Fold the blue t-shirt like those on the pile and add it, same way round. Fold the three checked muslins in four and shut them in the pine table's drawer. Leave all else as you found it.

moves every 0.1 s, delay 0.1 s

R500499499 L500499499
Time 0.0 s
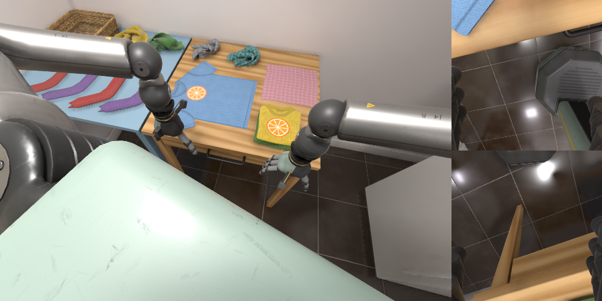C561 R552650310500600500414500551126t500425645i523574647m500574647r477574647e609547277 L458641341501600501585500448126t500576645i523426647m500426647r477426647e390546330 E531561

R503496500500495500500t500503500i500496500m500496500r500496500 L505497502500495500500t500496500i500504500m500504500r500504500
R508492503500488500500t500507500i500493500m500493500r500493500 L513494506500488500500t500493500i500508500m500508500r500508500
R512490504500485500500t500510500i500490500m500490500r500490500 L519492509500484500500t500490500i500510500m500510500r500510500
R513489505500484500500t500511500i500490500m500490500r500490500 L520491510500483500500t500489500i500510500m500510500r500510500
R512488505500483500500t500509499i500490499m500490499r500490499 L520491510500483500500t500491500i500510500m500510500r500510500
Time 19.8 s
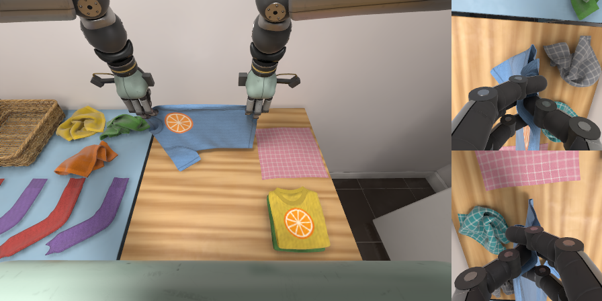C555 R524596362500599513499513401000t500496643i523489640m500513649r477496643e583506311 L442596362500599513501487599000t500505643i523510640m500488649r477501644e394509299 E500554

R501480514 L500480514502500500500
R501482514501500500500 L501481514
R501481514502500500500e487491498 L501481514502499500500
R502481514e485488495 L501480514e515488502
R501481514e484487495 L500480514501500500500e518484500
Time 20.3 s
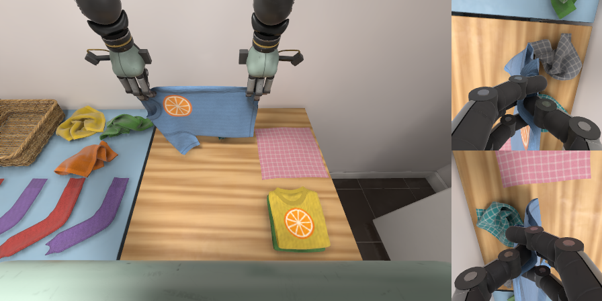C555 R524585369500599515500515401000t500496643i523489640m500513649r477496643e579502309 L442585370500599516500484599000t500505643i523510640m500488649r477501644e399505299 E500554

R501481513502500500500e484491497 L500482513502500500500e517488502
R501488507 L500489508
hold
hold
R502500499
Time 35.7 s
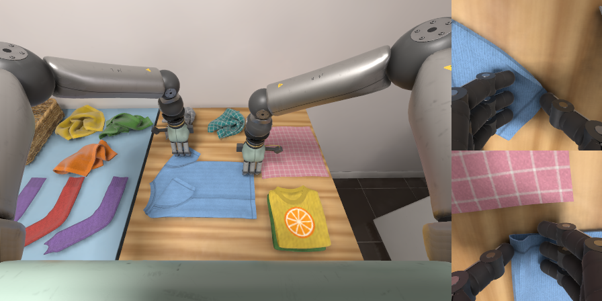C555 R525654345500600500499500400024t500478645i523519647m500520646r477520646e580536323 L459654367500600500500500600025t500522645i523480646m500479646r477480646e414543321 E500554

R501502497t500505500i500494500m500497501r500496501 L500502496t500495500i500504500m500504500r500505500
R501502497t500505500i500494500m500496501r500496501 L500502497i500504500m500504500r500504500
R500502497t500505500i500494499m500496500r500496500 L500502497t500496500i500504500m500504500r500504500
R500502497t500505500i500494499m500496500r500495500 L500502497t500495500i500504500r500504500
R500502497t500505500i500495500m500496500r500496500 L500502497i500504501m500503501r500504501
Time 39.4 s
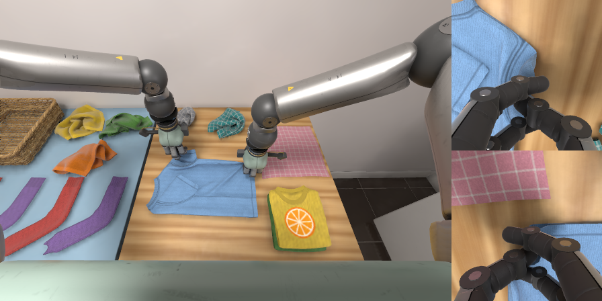C555 R525647339500599515500515401000t500502640i523486639m500515649r477492640e585534321 L459637351500600505500495600000t500496640i523512639m500484650r477513639e402533314 E500554

R500498496504500500500 L501495483501500500500m500529488
R500498496504500500500 L500495483502500500500t500481487i500501500e495495496
R500498495504500500500 L500495483502500500500r500501500
R500498495504500500500 L500496483i500501500m500530488
R501498495504500500500 L500497484501500500500t500481486
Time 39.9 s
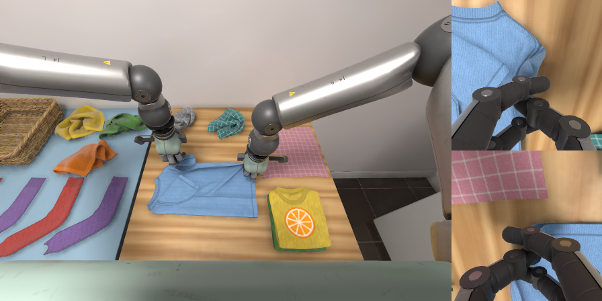C555 R525646337500597522500522403000t500503640i523486639m500516649r477492640e585533320 L459634342500600509500491600000t500495641i523513639m500483650r477513639e398530311 E500554

R501499495504500500500 L500499484502500500500
R500500496504500500500 L500502483i500501500
R500501495503500500500 L500505483t500483487
R500501495503500500500 L500505484501501500500
R500501495503500500500t500517488 L501505484
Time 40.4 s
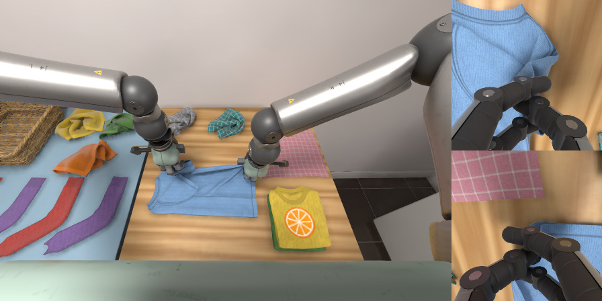C555 R525646336500596529500529404000t500503640i523486639m500516649r477492640e584533321 L459635333500599511500489599000t500494641i523514639m500482651r477514639e395531310 E500554

R501500496504500500500 L501505484501500500500
R501500496504501500500 L500505484
R500501495503500500500 L500505484501500501500
R500502495503500500500 L500507485e503502503
R500502497503500500500 L500510487501500500500
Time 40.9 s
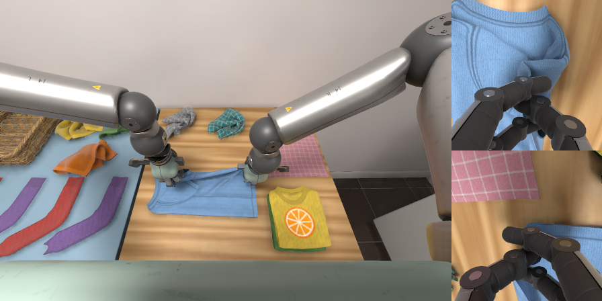C555 R525647334500594535500535406000t500503640i523486639m500516649r477492640e582534322 L459638325500599513501487599000t500494641i523514639m500482651r477514639e395533310 E500554

R500502497502500500500 L501511488
R501502496502500500500 L501511488
R501503496502500500500 L500511488
R501503496502500500500 L500511488
R501502496502500500500 L500511487
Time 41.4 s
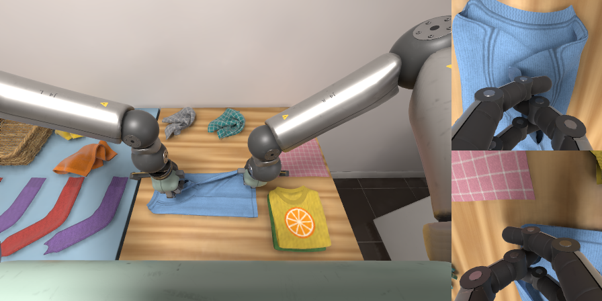C555 R525649332500592539500539408000t500503640i523486639m500516649r477492640e580536323 L459645319500599514501486599000t500494641i523514639m500482651r477514639e396537311 E500554

R500502497503500500500 L500511488t500483487
R500502497 L500509490
hold
hold
hold
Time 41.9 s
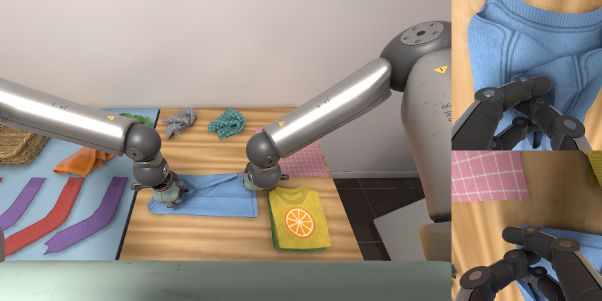C555 R525650331500591542500542409000t500503640i523486639m500516649r477492640e578537323 L459650314500599514501486599000t500494641i523514639m500482651r477514639e396541312 E500554

Lm500532486
hold
R500499497497500500500
R500499494493501500500 L501500498499500500500
R501499493491501500500 L501500497498500500500
R501499493491500500500 L501499496
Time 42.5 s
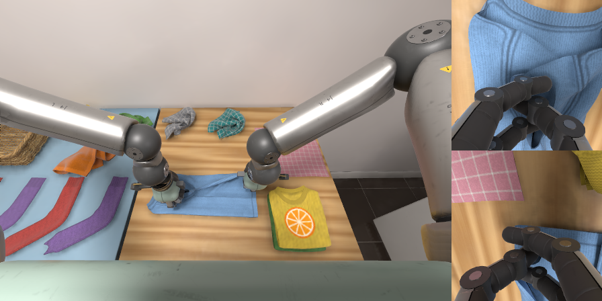C555 R525650330500593537499537407000t500503640i523486639m500516649r477492640e579537323 L459650314500599513501487599000t500493641i523514639m500481651r477514639e396541312 E500554

R501499493491500500500 L501499497499500500500
R500499492490500500500 L501499497499500500500
R500499494493500500500e503498500 L501500497499500500500
Re502497500
hold
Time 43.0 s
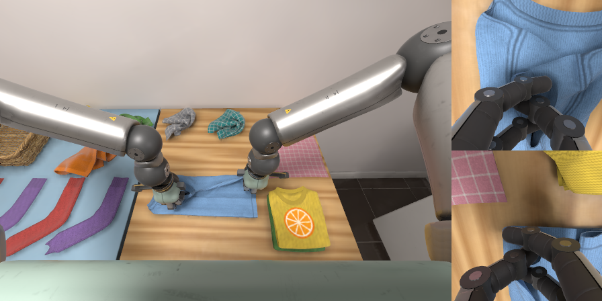C555 R525651326500598521499521402000t500503640i523486639m500516649r477492640e583538322 L459652313500599511501489599000t500494641i523514639m500482651r477514639e396543312 E500554

L500499499
hold
hold
Lt500484488m500531487
Rt500508494i500508504m500482493r500505502 Lt500493494i500492503m500524490r500492503
Rt500488502i500522507m500497497r500519505 Lt500511500i500479506m500507495r500479506
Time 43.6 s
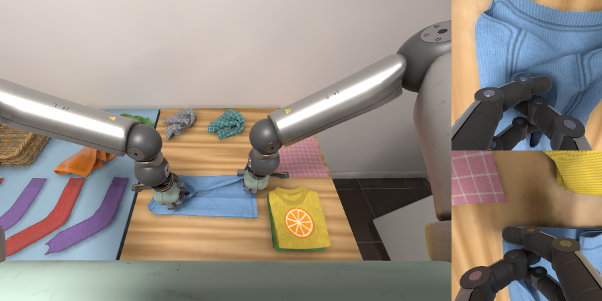C555 R525651326500598521499521402000t500503640i523487639m500516649r477492640e583537322 L459651313500599511501489599000t500493641i523514639m500481651r477514640e396542312 E500554

Rt500473505i500534507m500508498r500525505 Lt500531504i500468507m500495496r500466507
Rt500470505i500527504m500511498r500529504 Lt500532504i500467505m500491496r500473504
Rt500474503i500519501m500512499r500522502 Lt500530503m500489498r500481502
Rt500487501i500512501m500506500r500512501 Lt500515500m500494499r500488500
Rt500495500 Lt500530501i500508498m500508498r500506499
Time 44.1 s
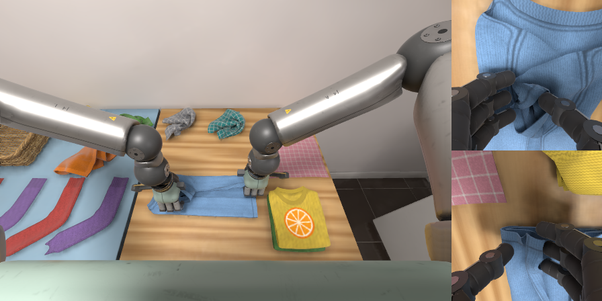C555 R525651326500598521499521402033t500474645i523520646m500525646r477524646e583537322 L459651313500599511501489599033t500525645i523477647m500475647r477480646e396542312 E500554

Lt500506500i500526496m500524496r500523496
Ri500502500 Lt500490496i500534494m500532495r500532495
Lt500486496i500524496m500523497r500523496
Lt500492499i500480502m500481502r500480502
Lt500499501i500473503m500477503r500474503
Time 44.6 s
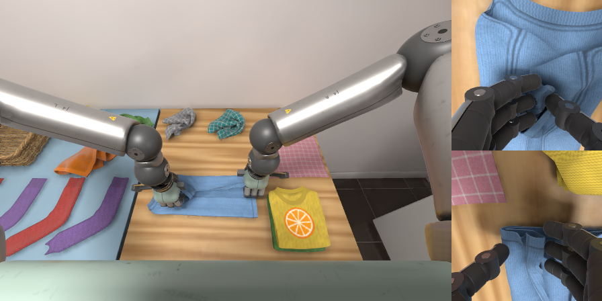C555 R525651326500598521499521402037t500472645i523526647m500526647r477526647e583537322 L459651313500599511501489599008t500527643i523506643m500502643r477506643e396542312 E500554

Li500476503r500476503
Li500486501m500488501r500485501
hold
Lr500495500
hold
